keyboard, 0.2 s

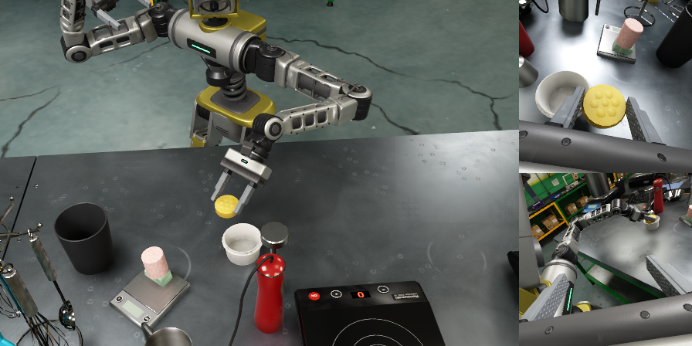R -350 679 1330, 78 34 -52, -59 14 -79, 110. L -75 913 838, -47 60 -65, -81 -1 59, 58. Camera 2031, 0 70 72, 100 0 0

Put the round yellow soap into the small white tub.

L> d11 f1 s12 q3 x6
